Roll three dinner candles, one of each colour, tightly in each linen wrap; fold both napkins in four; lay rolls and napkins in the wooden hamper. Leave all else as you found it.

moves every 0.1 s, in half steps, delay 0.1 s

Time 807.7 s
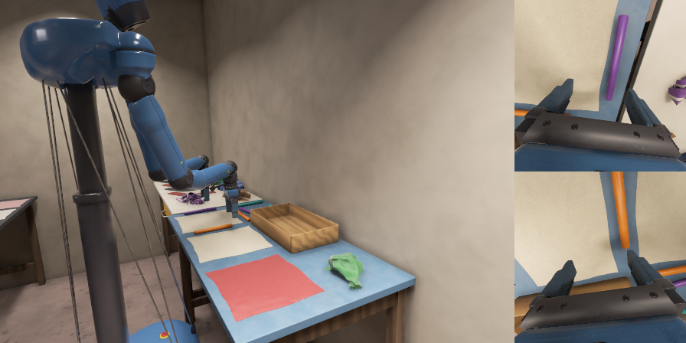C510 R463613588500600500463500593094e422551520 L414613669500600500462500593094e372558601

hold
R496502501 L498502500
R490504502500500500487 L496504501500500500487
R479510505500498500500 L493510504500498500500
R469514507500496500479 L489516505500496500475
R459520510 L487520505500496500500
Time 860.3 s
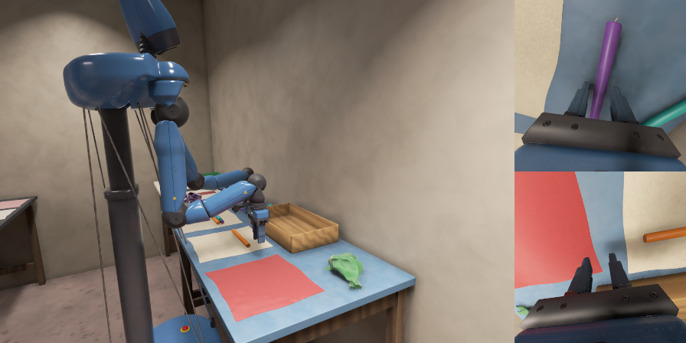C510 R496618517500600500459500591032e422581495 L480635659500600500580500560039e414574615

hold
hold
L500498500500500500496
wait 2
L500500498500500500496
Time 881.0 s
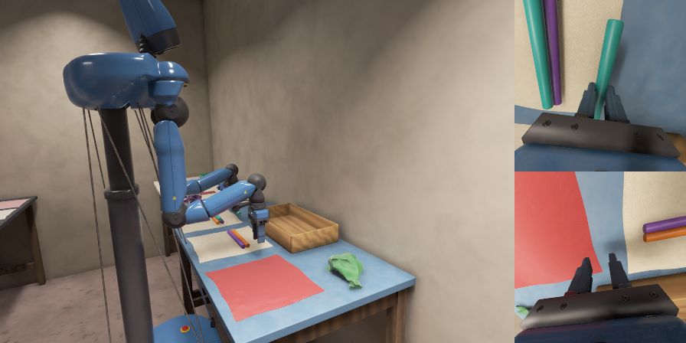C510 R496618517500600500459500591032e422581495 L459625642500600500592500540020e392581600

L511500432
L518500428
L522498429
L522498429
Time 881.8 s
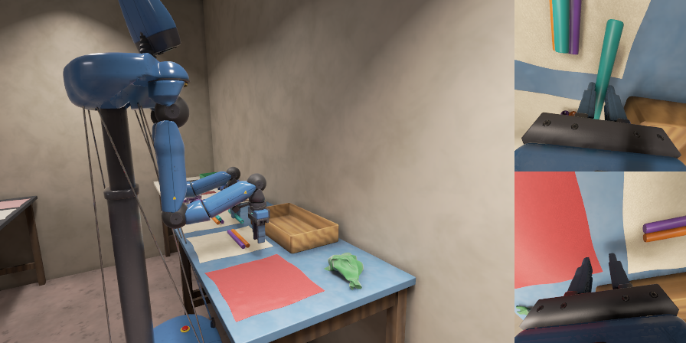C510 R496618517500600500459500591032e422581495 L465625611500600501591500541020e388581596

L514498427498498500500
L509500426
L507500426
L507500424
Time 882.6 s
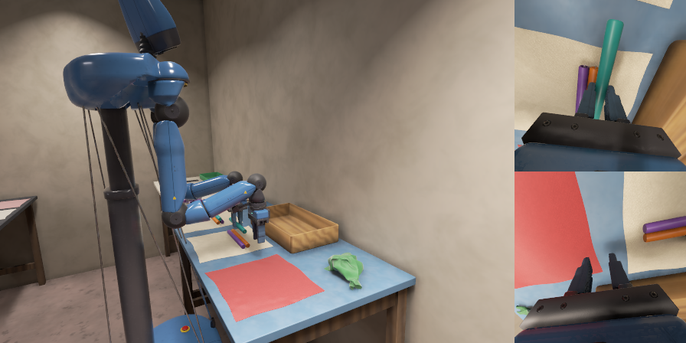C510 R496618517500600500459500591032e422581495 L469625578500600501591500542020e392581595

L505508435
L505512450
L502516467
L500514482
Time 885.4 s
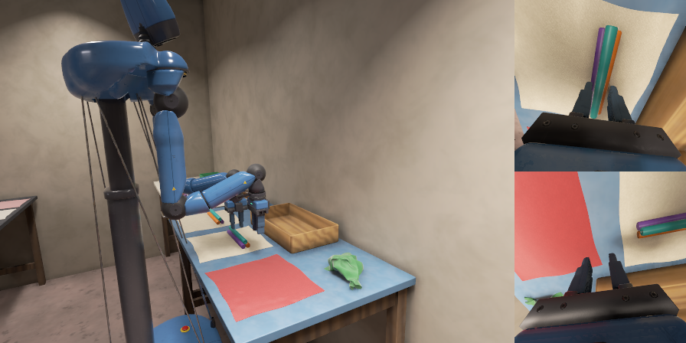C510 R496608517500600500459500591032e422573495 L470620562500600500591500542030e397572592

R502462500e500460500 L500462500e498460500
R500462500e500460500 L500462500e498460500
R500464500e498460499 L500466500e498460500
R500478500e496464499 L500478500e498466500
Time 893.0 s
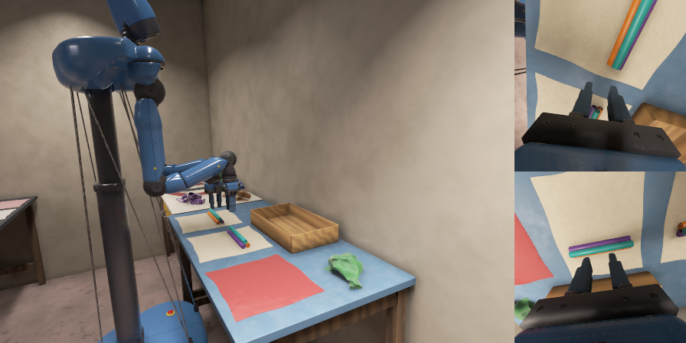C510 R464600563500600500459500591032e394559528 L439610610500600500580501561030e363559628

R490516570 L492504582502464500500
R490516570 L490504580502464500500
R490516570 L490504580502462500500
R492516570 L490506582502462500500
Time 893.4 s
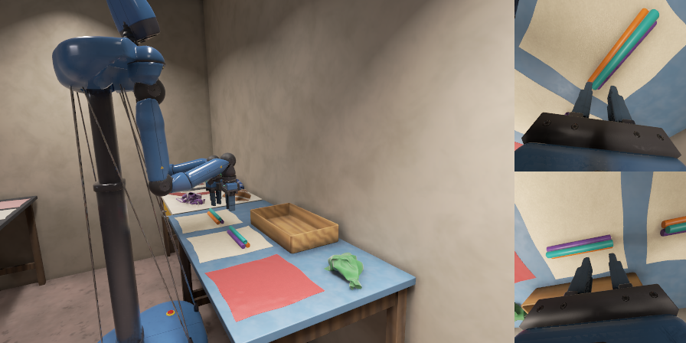C510 R462603577500600500459500591032e399559531 L438611626500600499562501578030e358560629

R492516570500498500497 L490506582502464500500
R490516570 L490506582500464500500
R490516570 L490506582500462500500
R492516570 L492506580502462501500
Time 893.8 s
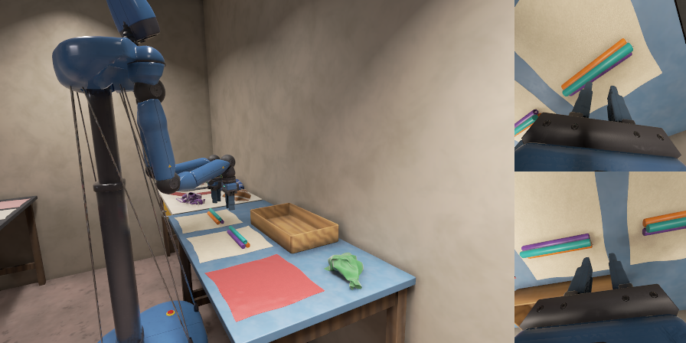C510 R460607594500600499459501591029e404559537 L435612646500600499534501594030e357560630

R493516567 L493506578502464501500
R498520564 L498512572502464500500
R506526560 L507516566502462500500
R517532554 L517524556500462500500
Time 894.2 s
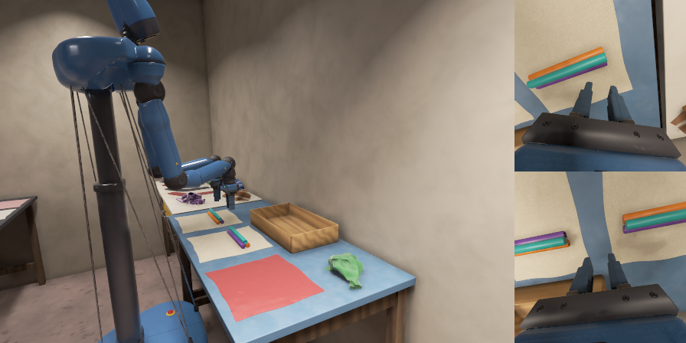C510 R459612609500600499459501591029e410557545 L434615663500600500506500600030e360559631

R524538550 L525530547500464500500
R529540547 L530534540502464500500
R531540544 L531534538502464500500
R529536538502500500500 L529532534500468500500
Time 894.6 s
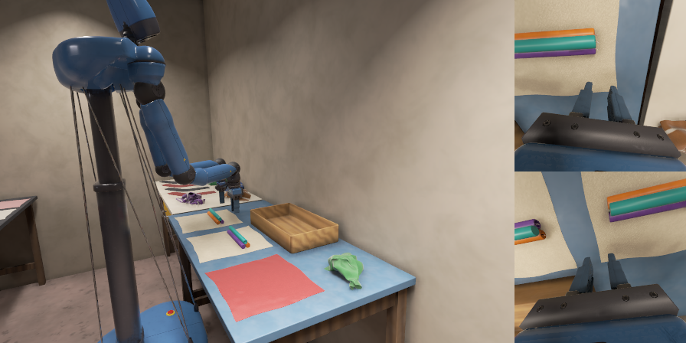C510 R465621620500600499459501591029e416554555 L440622673500600500478500597030e368559635

R524532533 L523526529500472500500
R516522525 L517518521502480500500
R509512514 L511510512502488500500
R505504505
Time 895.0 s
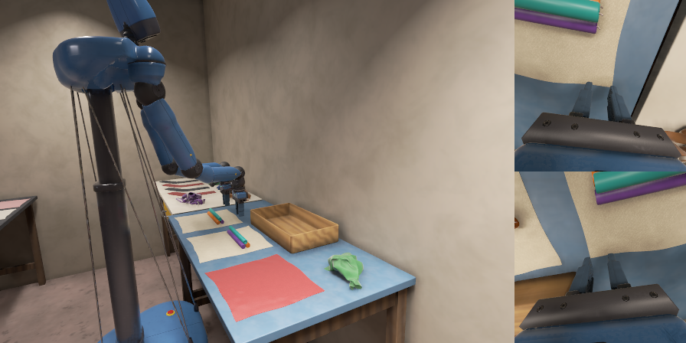C510 R469627626500600500459500591029e423549564 L445627679500600500460500592030e375557640

L500500500
hold
L500498500500500500500
L500500502
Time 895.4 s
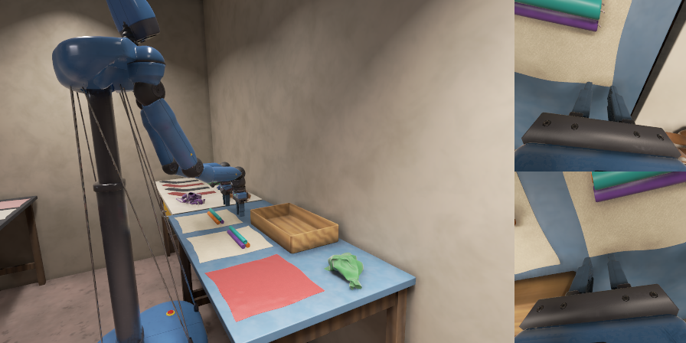C510 R470627627500600500459500591029e424548565 L445627679500600500459500591030e376557640

R500504500 L500504502
R500510500 L502508500
R500516500 L502516501
R502522501 L502522501
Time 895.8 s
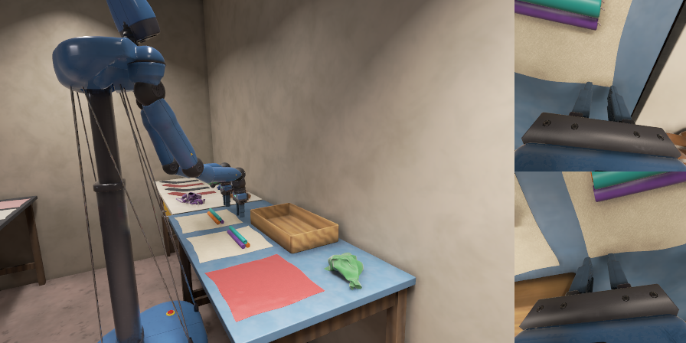C510 R470629627500600500459500591029e424548565 L445629679500600500459500591030e377557641

R502526501 L502524501
R502524501 L504524501
R500518500 L504518501
R500512500 L502510501
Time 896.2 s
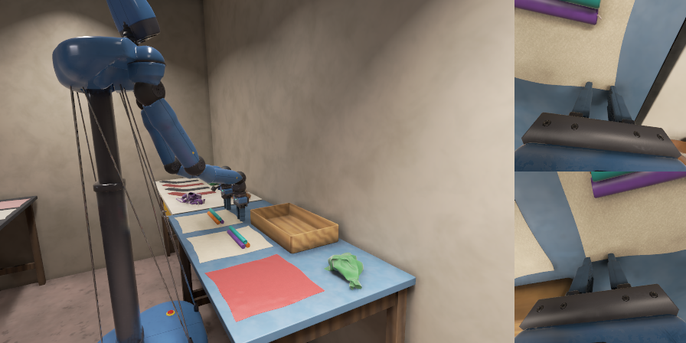C510 R470634627500600500459500591029e426546567 L446634680500600500459500591030e378556642

L500504502
hold
hold
hold
R500502500 L500502498
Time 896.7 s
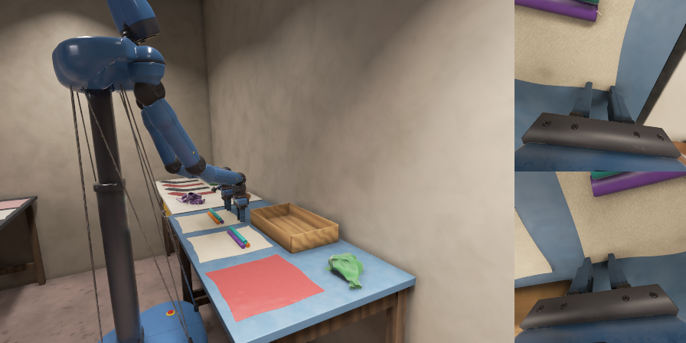C510 R470635627500600500459500591029e426546568 L446635680500600500459500591030e379556642

R500504500
R500506500 L500502500
R500508500 L500504500
R500508500500500500495 L500506500500500498495
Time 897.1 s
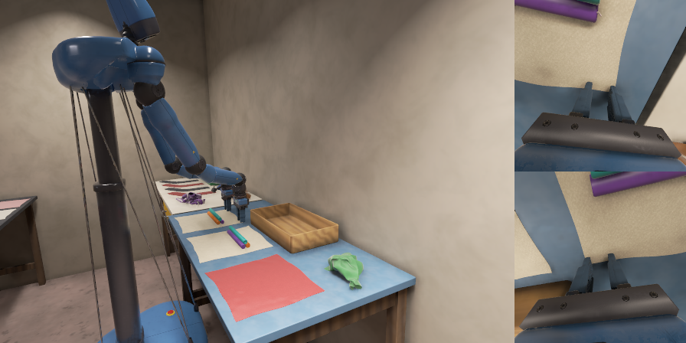C510 R470636627500600500459500591029e426545568 L446636680500600500459500591030e379556642

R499508502 L501506498
R497508505500500500494 L503506495500500500494
R497506505 L503506495
R497506503500500500494 L503506495498500500494
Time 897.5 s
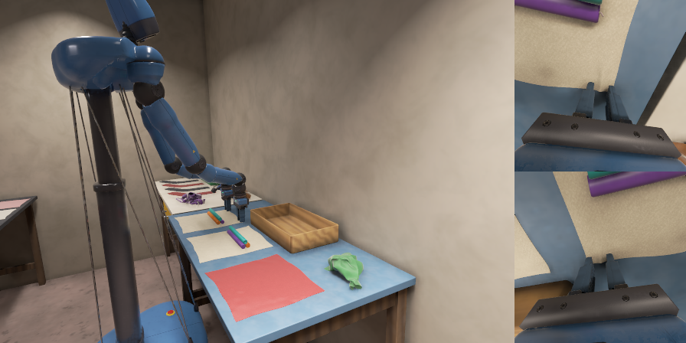C510 R470636628500600500459500591023e427545569 L447636679500600500459500591024e379556642

R497508505 L503506493
R497506505500500500494 L503506493500500500494
R495506505 L503506493
R495506505500500500496 L503506495500498500496
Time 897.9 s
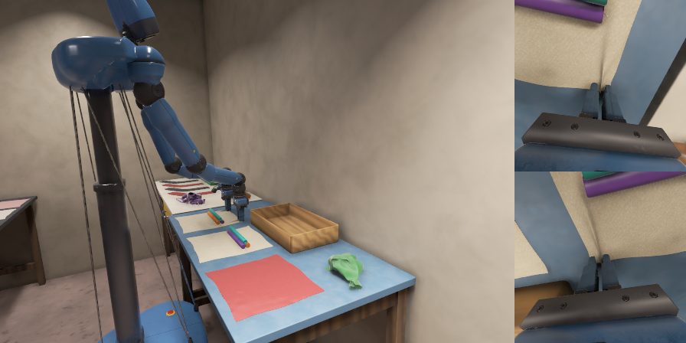C510 R470636629500600500459500591012e427545570 L447636678500600500459500591012e379556642

R495506505 L503506493
R497506505500500502497 L503506493500500500497
R497506505 L503504493
R497508503500500500497 L501506496498500500497
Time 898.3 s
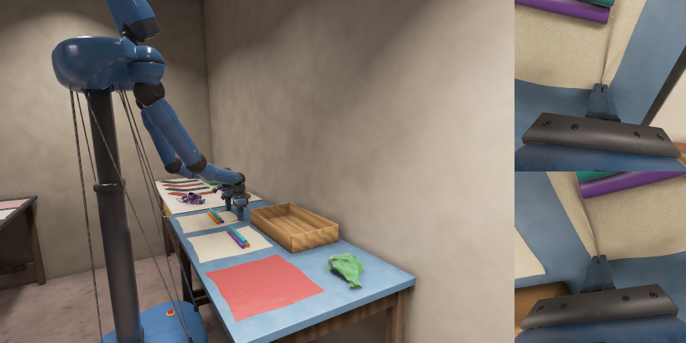C510 R469636630500600500459500591002e427544571 L448636677500600500458500591002e379556641

hold
R498508500
R498508500500500500504 L500504500500500500504
hold
hold
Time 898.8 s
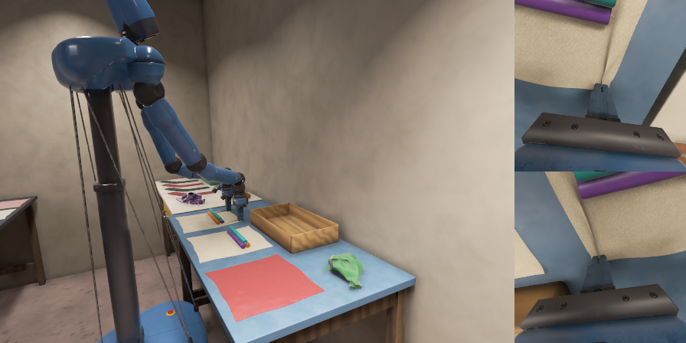C510 R469636630500600500459500591002e427544571 L448636677500600500458500591002e380556641

hold
hold
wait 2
R498504499 L500502498
R498498499 L498496499
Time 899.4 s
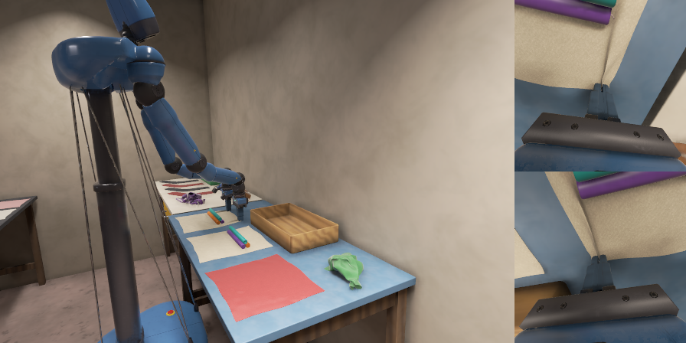C510 R469636630500600500459500591002e427544571 L448636677500600500458500591002e380556641

R496490499 L496488499
R493480497 L495478497
R488472494 L493472496501500498500
R488468493501500498500 L488470494501500496500
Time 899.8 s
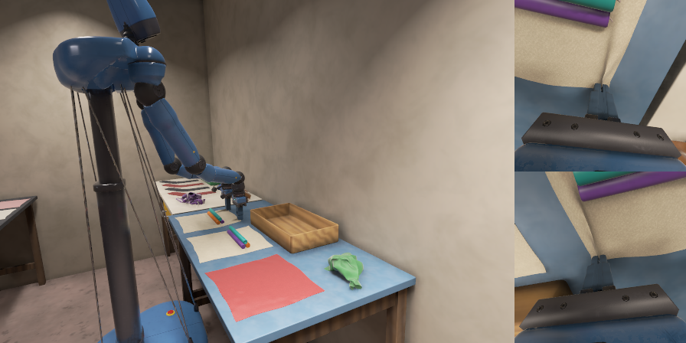C510 R468634630500600500459500591002e425546569 L447633676500600500458500591002e378556640

R486468493501500496500 L486468493501500496500
R486470493501500496500 L486470493501500496500
R484474493503500493500 L486474493503500493500
R482476492503500493500 L482476492503500493500
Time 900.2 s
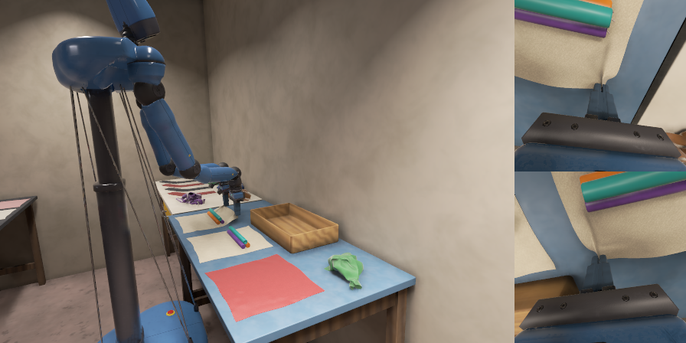C510 R466626629503600501459500591002e420550563 L445626675504600501458501591002e372558638

R481476490503500493500 L480476492504500493500
R479476490504500491500 L479476490504500491500
R477480491504500491500 L477480489504500491500
R477482489504500491500 L477482489504500491500
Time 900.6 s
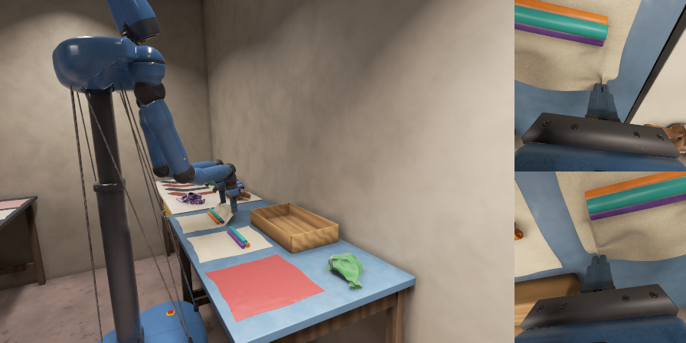C510 R461621627509600504459500591002e414554557 L440621673510599504458501591002e364559633

R475484489504500489500 L475484489504500489500
R474486487504500489500 L475486489504500489500
R474490487504500489500 L474490487504500489500
R473492488506500488500 L473492488506500488500
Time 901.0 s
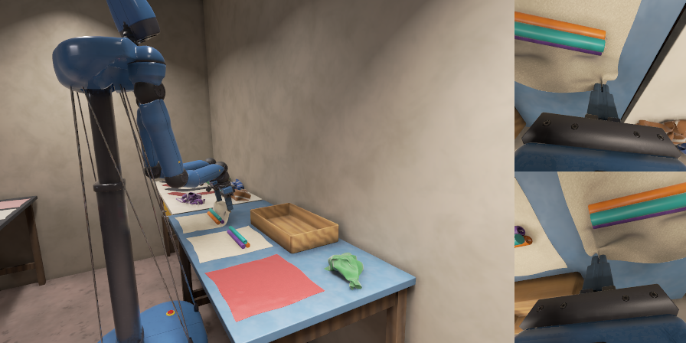C510 R456617624517598507459501591002e408557550 L435617671518598507459501591002e355559628

R473494488506500488500 L473494488506500488500
R472496486506500488500 L472496486506500488500
R473500488506500488500 L472500486506500488500
R473504488504500489500 L473504488506500488500
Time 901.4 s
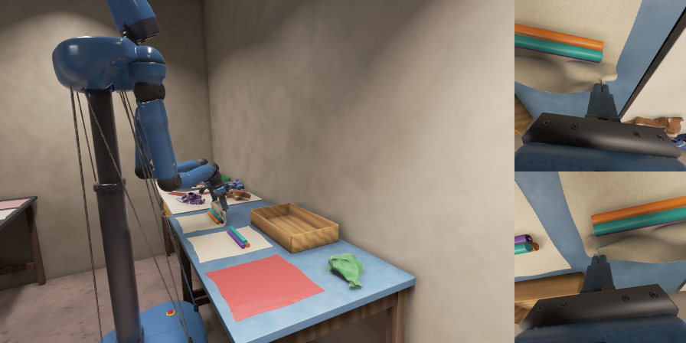C510 R450616622526596511459501591002e403558542 L429616668526596511459501591002e344558622

R473506488505500486500 L473506488505500486500
R473508488505500486500 L474508487505500485500
R474512487507500486500 L475510489507500484500
R477514489507500484500 L477512489507500484500
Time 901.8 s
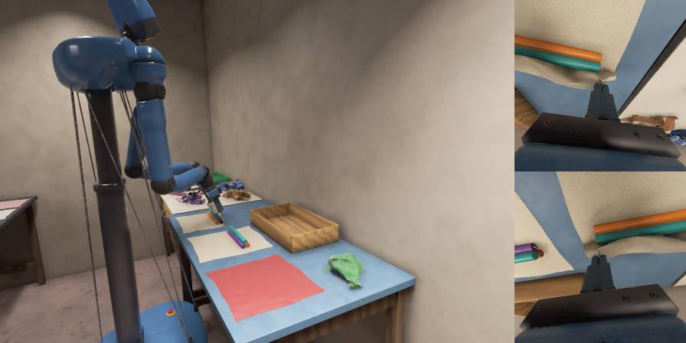C510 R445617619534593514459502591002e399559535 L424617666534593514459502591002e334555616

R481514490507500484500 L481514490505500486500
R484514493505500486500 L484514493505500486500
R488510494504500491500 L489510496504500491500
R493506497 L493506497503500495500
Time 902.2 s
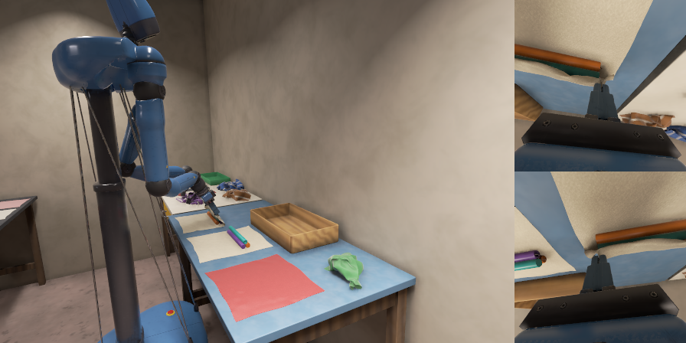C510 R439620617545587518459502591002e397560528 L419620663546587518459502591002e327552609

L498504499501500498500
R500502500500500500500
hold
hold
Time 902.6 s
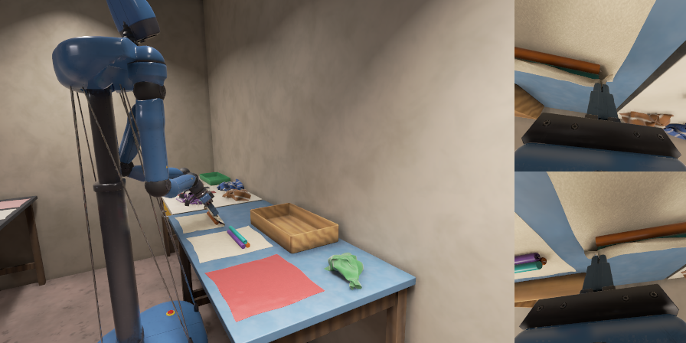C510 R439621617547586519459502591002e397559527 L418621663548586519459502591002e325551608

R498500499
R498502499500500498500 L498502499
R497506497 L495506497
R495508497 L493510497
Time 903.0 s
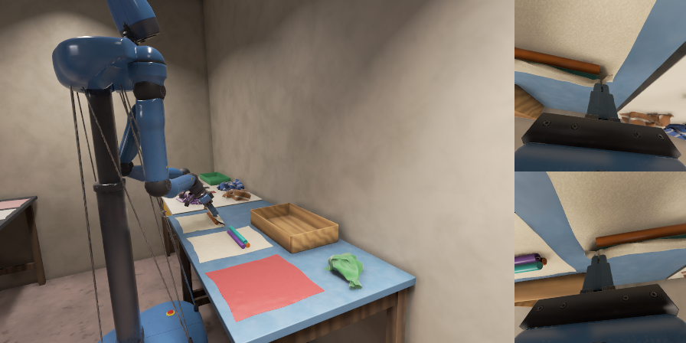C510 R438622616548586519459502591002e397559527 L417621663548586519459502591002e325551608

R495512497 L493512497
R495514497 L496514499
R498514499 L498514499
R498512500 L498512500
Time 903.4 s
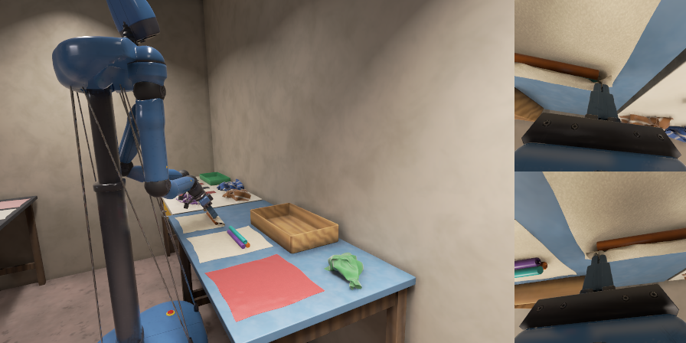C510 R437624616548586519459502591002e397559527 L416624662548586519459502591002e325551608

R500508500 L500510500
R500506500 L500506500
hold
hold
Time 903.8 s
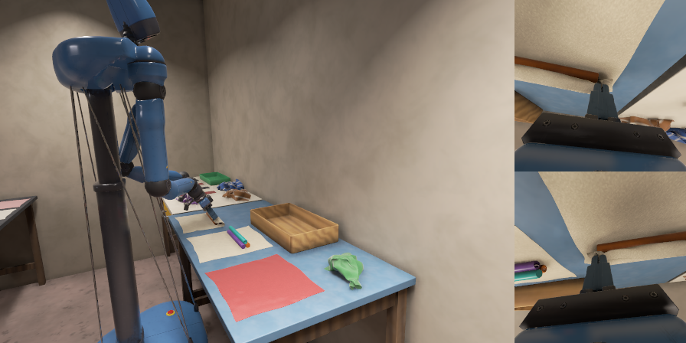C510 R437626616548586519459502591002e397559527 L416626662548586519459502591002e326551608

hold
hold
R500500500500500500510 L500500500500500500510
R500500500500500500507 L500500500500500500507
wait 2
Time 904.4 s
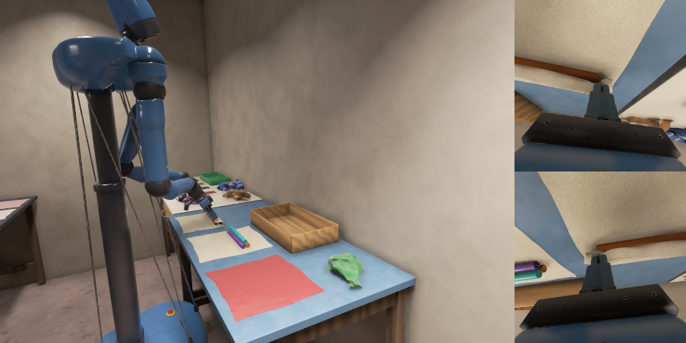C510 R437626616548586519459502591010e397559527 L416626662548586519459502591010e326551608

hold
hold
R500500498500500500508 L500500500500500500508
R501500496 L499500502
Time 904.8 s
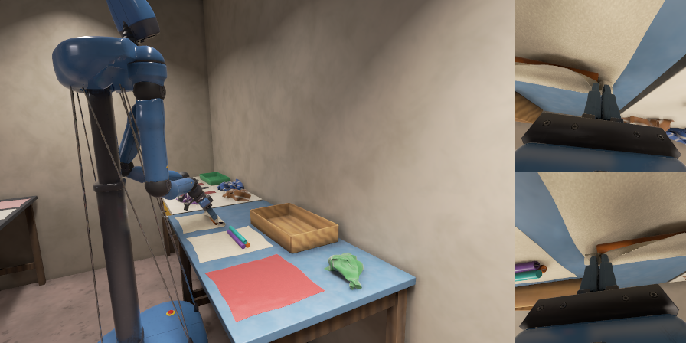C510 R437626616548586519459502591007e397559527 L416626662548586519459502591007e326551608

R503500495 L497498507
R503498495 L497498507
R501498494 L499500504
R501500496 L499500502
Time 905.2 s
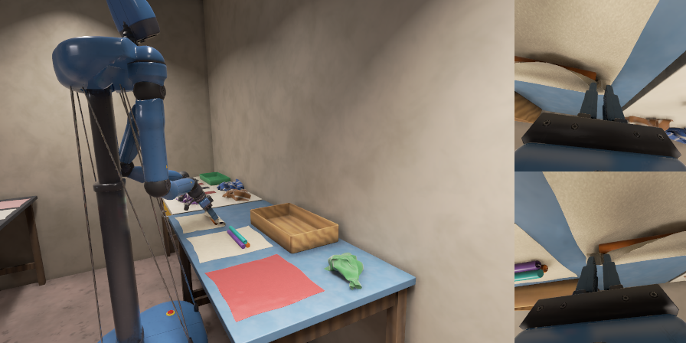C510 R438626615548586519459502591016e397559526 L416626663548586519459502591015e326551607

hold
hold
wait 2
R498500499 L498500499499500502500
R495500497499500502500 L496502499
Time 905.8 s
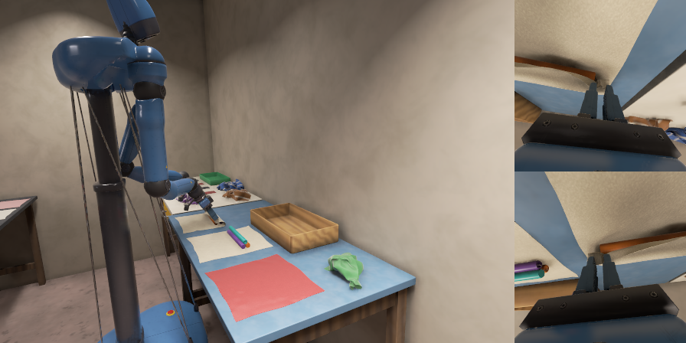C510 R438626614548586519459502591016e397559526 L416626664548586519459502591015e327551607

R491502496496500509500 L491502498497500507500
R486502495496500511500 L485502495494500512500
R486500491495500514500 L483500496495500514500
R485500489493500516505 L483498496493500516505
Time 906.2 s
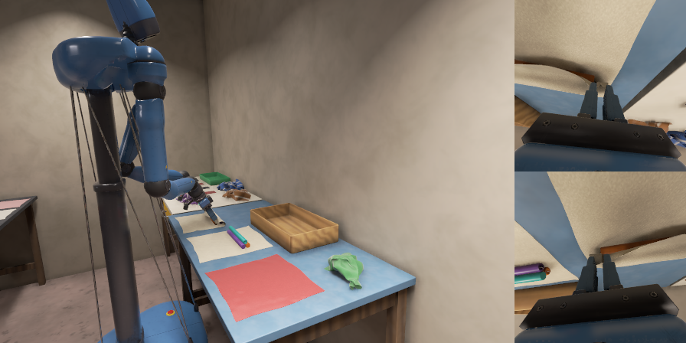C510 R436627614543588517459502591016e397559526 L414627663543589517459502591015e327551607

R486494493493500516500 L485494495493500516500
R486490495493500516510 L487492497493500516510
R488488494493500516500 L489488496493500516500
R490488494493500516506 L491486496493500516504
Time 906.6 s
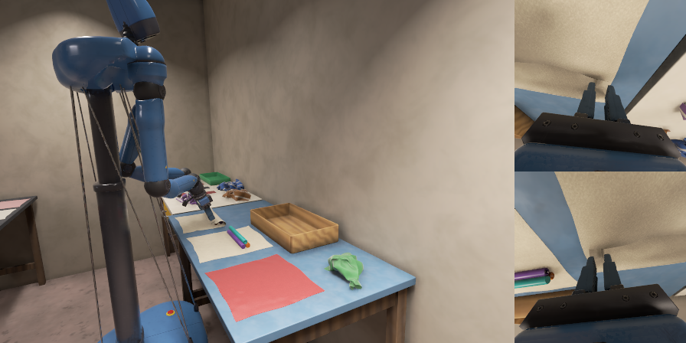C510 R433626612533594513459502591024e397559527 L410626662532594513459502591026e328552608

R490488494493500516500 L489488498493500516500
R491488496495500514500 L492488500495500514500
R495490497496500509500 L494490499498500509500
R498494499 L495496497497500505500
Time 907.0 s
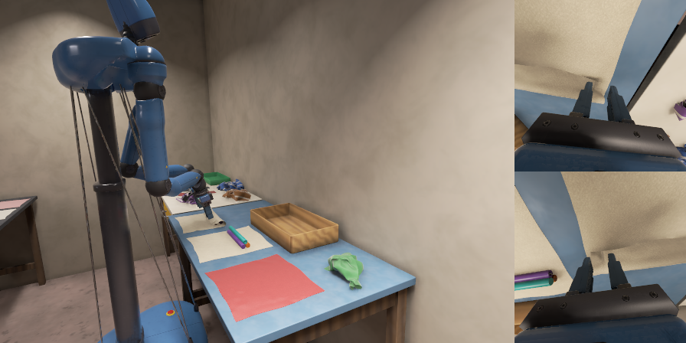C510 R431623611522597509459501591030e397560528 L408623662522597509459501591030e331554611

L498498499499500502500
hold
hold
hold
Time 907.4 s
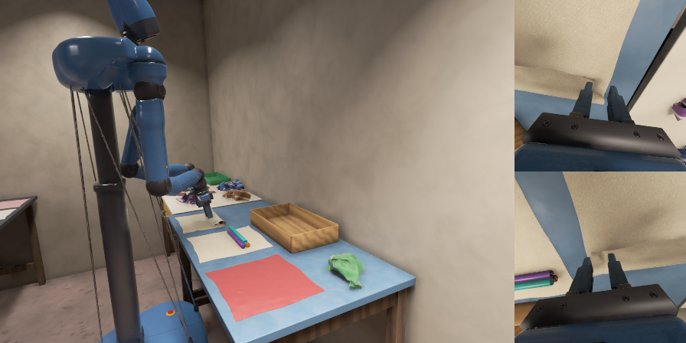C510 R430622610520598508459501591030e397560529 L407622661519598508459501591030e331554611

B496501500
B486505500
B473510500
R491496498500500500500 B463514500
B461515500
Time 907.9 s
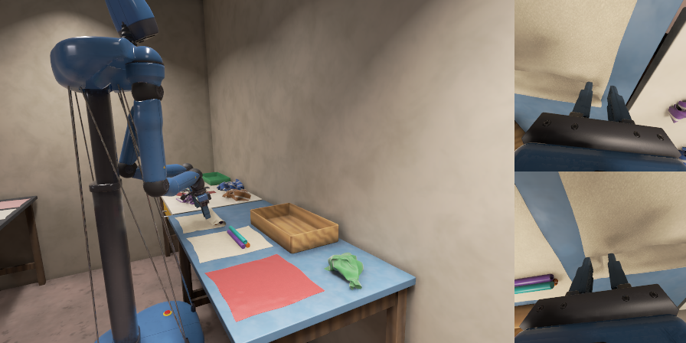C510 R427623610519598508459501591030e391560529 L404622661519598508459501591030e325554611

R492496500 B466513500
B478508500
hold
hold
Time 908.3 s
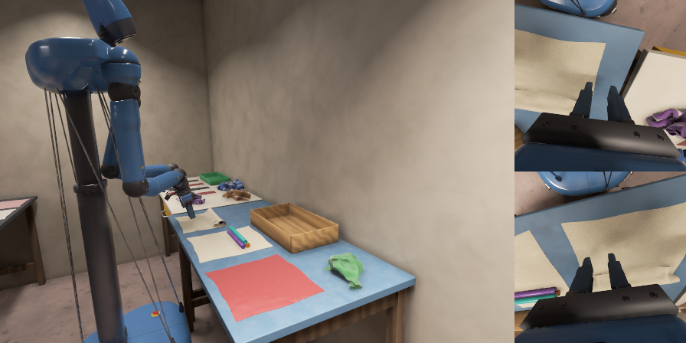C510 R407621610520598508459501591030e375560528 L383622661520598508459501591030e309554611

hold
hold
hold
hold
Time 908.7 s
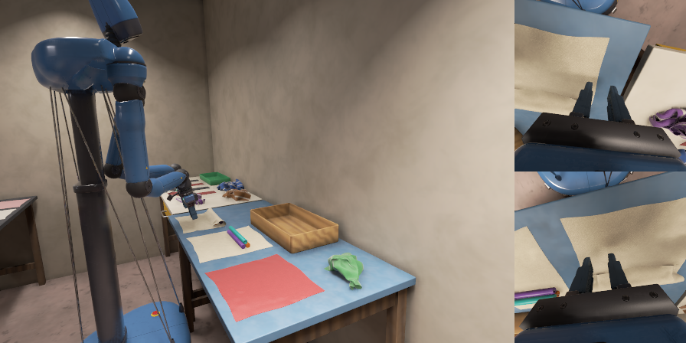C510 R410623610519598508459500591030e376560528 L387622661519598508459501591030e310554611

hold
hold
hold
hold
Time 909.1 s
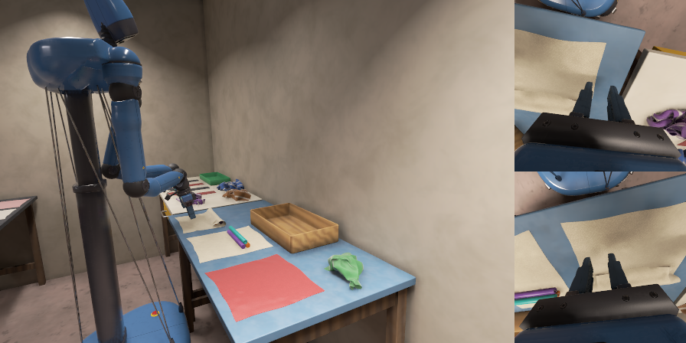C510 R408622610520598508459501591030e375560528 L385622661520598508459501591030e309554611

R495502495499500502500 L495502495499500502500
R487504489499500504500 L485504489499502504500
R480508478497502507500 L477508481497502507500
R476512467496504511500 L471512474496502511500
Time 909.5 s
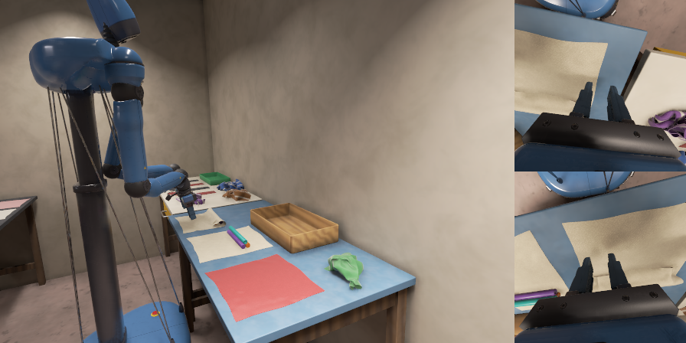C510 R408623609518598507459501591030e375560528 L385623660518598507459501591030e309554611

R472516457493504516500 L466516467493504516500
R469518456493502516500 L462518462493504516500
R470518458493502516500 L465518465495502515500
R471514464495504514500 L468514470495502514500
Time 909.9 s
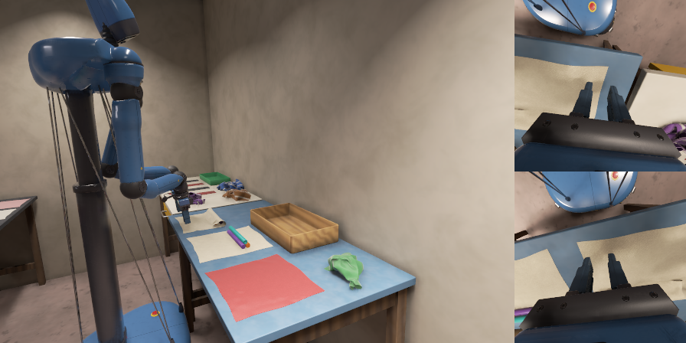C510 R402626600508600503461500592030e374559522 L377626653508600503461500592030e305553611

R480508474496502509500 L477508479496502509500
R489506486497500505500 L485506487497502505500
R494504493499500502500
L500500498
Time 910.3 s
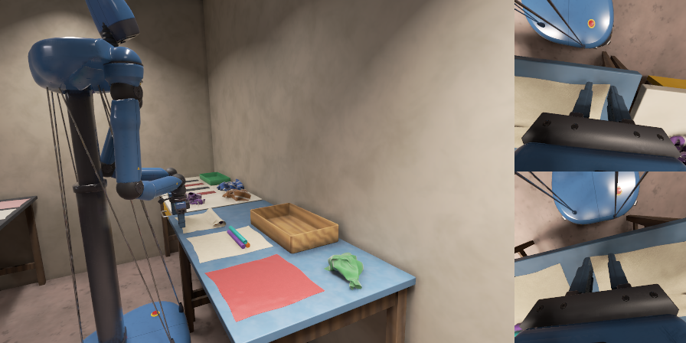C510 R397628594501600500462500593030e372559519 L372628648500600500463500593030e303552612

hold
hold
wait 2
R500498500
hold
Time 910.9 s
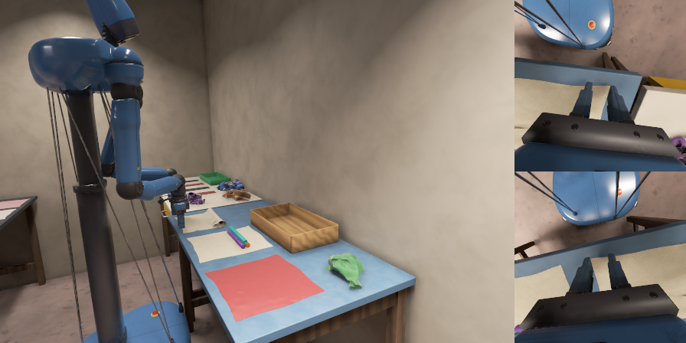C510 R397629594500600500462500593030e372559519 L372628648500600500463500593030e303552612

hold
L500500500
R498500500
hold
R500502500 L500504500
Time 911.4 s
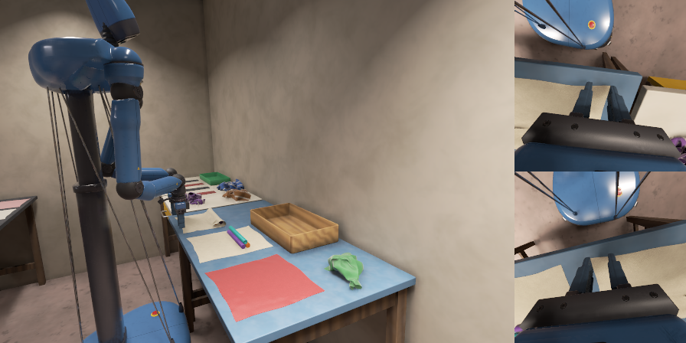C510 R397629594500600500462500593030e372559519 L372629648500600500463500593030e303552612

R502508501 L502508500500498500500
R503518503 L504516499500496500500
R503526505 L506526501500494500500
R503526503500498500500 L506526501500492502500
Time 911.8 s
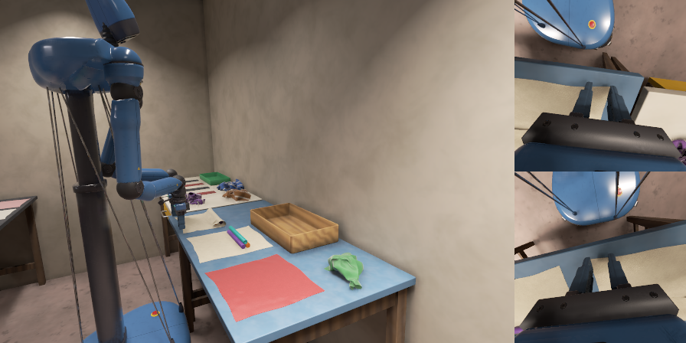C510 R397631594500600500462500593030e373559519 L372631648500600500461500592030e303552613

R503520503 L504520499
R502512501 L502512500500498500500
hold
R500500500
